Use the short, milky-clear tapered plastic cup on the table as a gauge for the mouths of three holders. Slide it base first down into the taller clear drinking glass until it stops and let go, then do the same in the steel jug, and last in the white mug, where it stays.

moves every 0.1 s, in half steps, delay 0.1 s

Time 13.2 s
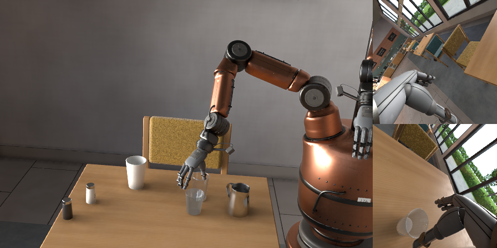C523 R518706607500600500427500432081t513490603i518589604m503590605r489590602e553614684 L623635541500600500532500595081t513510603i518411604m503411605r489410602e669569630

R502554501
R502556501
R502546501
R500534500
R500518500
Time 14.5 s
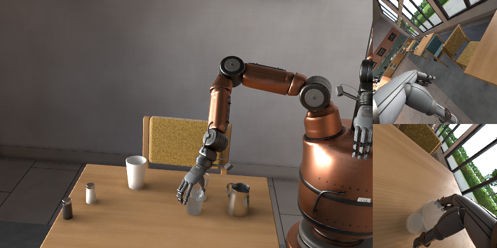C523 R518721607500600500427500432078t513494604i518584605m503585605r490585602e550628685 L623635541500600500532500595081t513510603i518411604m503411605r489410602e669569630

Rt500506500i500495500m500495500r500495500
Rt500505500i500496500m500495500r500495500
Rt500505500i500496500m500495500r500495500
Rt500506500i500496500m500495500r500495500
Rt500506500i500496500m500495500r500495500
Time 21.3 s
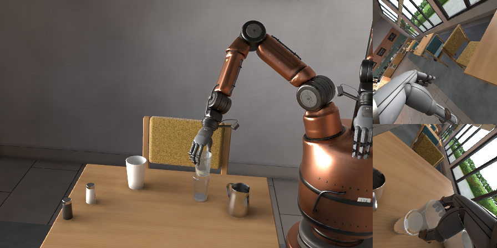C523 R525696632500600500442500419055t512506604i517574605m503573605r490569602e568595699 L623635541500600500532500595081t513510603i518411604m503411605r489410602e669569630

R500510500
R500510500
R500510500
R499510502
R502510501
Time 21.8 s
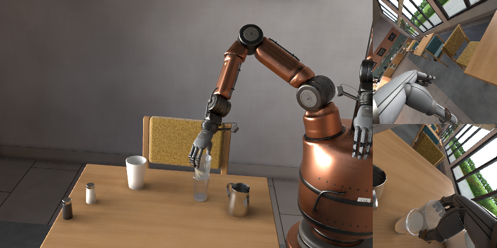C523 R525699632500600500442500419055t512506604i517574605m503573605r490569602e566600701 L623635541500600500532500595081t513510603i518411604m503411605r489410602e669569630

R502512501501500498500
R502510501
R500510500
R500510500
R500510500t502510500
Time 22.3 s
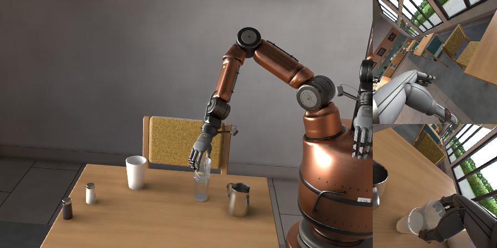C523 R525702632501600501442501419055t512506604i517574605m503573605r490569602e565603702 L623635541500600500532500595081t513510603i518411604m503411605r489410602e669569630

R500510500
R503510499
R502510501
R500510500
R500510500
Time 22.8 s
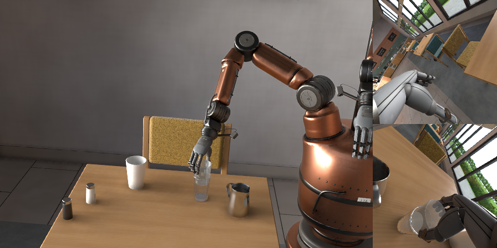C523 R525705632501600501442501419055t513506604i517574605m503573605r490569602e564607704 L623635541500600500532500595081t513510603i518411604m503411605r489410602e669569630

R500510500
R500510500
R500510500t499510500
R500510500
R502512501
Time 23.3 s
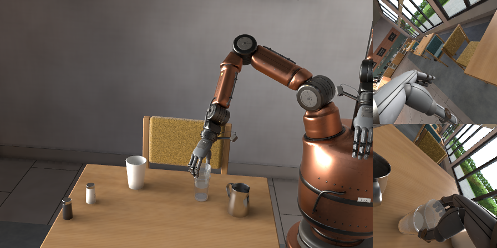C523 R525708632501600501442501419055t513506604i517574605m503573605r490569602e563611705 L623635541500600500532500595081t513510603i518411604m503411605r489410602e669569630

R500498500
R499496502
hold
hold
hold
hold
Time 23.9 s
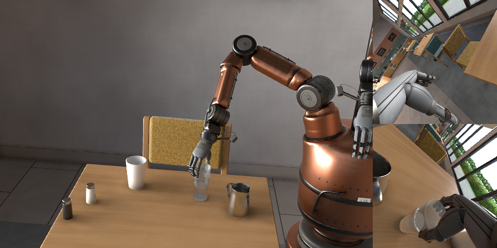C523 R525708632501600501442501419055t512506604i517574605m503573605r490569602e563611705 L623635541500600500532500595081t513510603i518411604m503411605r489410602e669569630

Rt501508500i501495501m500497500
Rt500503500i500498500m500499500
Rt500499500i500501500m500501500r500501500
Rt500497500i499503500m500503500r500503500
Rt500496500i500505500m500505500r500505500
Rt500486499i500512499m500513500r500516500
Rt501485498m500513500r500519500
Rt501489499m500510500
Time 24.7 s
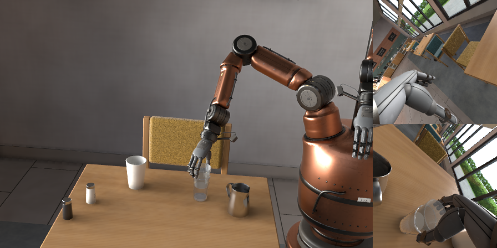C523 R525708632501600501442501419080t512494604i517585605m503585605r490583603e563611705 L623635541500600500532500595081t513510603i518411604m503411605r489410602e669569630

Ri500504499
Ri500502500
hold
hold
hold
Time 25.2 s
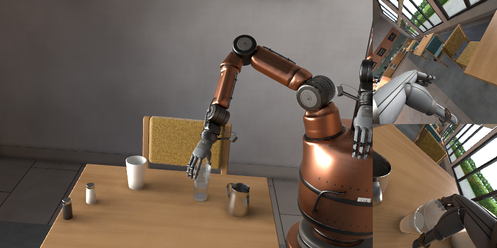C523 R525708632501600501442501419081t513489603i517589604m503590605r490590602e563611705 L623635541500600500532500595081t513510603i518411604m503411605r489410602e669569630

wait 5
R501498496t500509501i500495501m500495500r500495500
R504498495
R504498495t500508501i500494501m500495500
Rt500506500i500495500m500495500r500496500
Rt500506500i500495500m500495500r500496500
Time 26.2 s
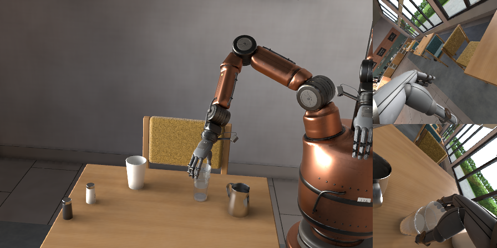C523 R526708631501600501442501419073t513498604i517583605m503584605r490585602e563611705 L623635541500600500532500595081t513510603i518411604m503411605r489410602e669569630

Rt500505500i500496500m500495500r500496500
Rt500506500i500496500m500495500r500496500
Rt500506500i500496500m500495500r500496500
Rt500506500i500496500m500495500r500496500
Rt499500500i501500500m500495500r500495500
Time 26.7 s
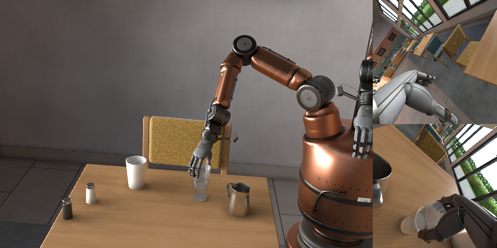C523 R526708631501600501442501419058t513506604i517576605m503577605r490579602e563611705 L623635541500600500532500595081t513510603i518411604m503411605r489410602e669569630

Rm500495500r500495500
Rt500502500i500499500m500499500r500494500
Rt501509500i500496500
Rt501513500i500494500m500499500
Rt501511500
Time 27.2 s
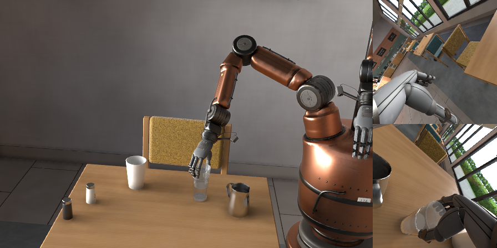C523 R526708631501600501442501419056t513507605i518575605m503575605r490571602e563611705 L623635541500600500532500595081t513510603i518411604m503411605r489410602e669569630

Rm500496499r500499500
R500496500t500509499i499494500
R500484500
R500466500m500497500
R500442500
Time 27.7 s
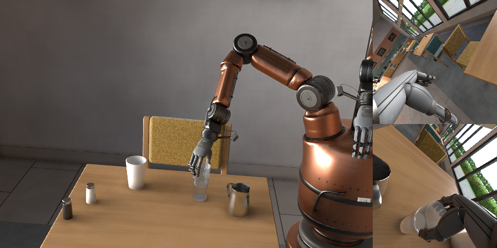C523 R526706631501600501442501419055t513507604i517575605m503575605r490570602e563610704 L623635541500600500532500595081t513510603i518411604m503411605r489410602e669569630

R505426498500498500500
R517430489500492500500
R533444480500486500500
R557462468498480499500
R576476456497474501500
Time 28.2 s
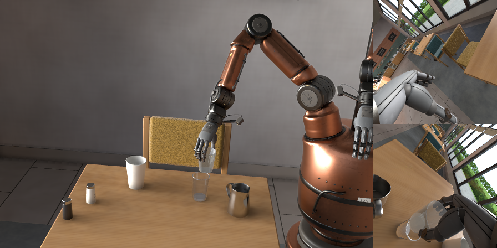C523 R533688627501600500450501413055t513507604i517575605m503575605r490570602e573586692 L623635541500600500532500595081t513510603i518411604m503411605r489410602e669569630

R582488454499470502500
R582496454500468500500
R585504451500470500500e486512497
R579510455498476499500e474534507
R558518466498486499500
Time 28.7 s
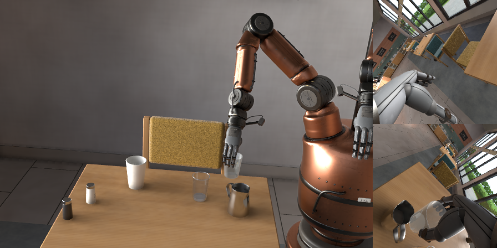C523 R556688614500600500476500403055t513507604i517575605m503575605r490570602e570589694 L623635541500600500532500595081t513510603i518411604m503411605r489410602e669569630

R536522479500494500500
R517514489
hold
hold
hold
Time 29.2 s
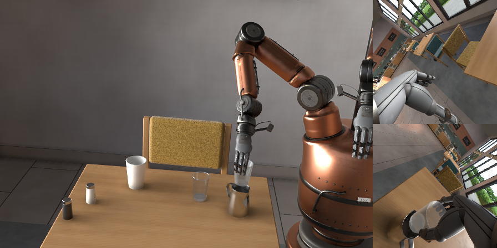C523 R561691611500600500478500402055t513507604i517575605m503575605r490570602e565597696 L623635541500600500532500595081t513510603i518411604m503411605r489410602e669569630

R499500502
R501504503
R505508504
R505510504501500498500
R503510503
R504510501
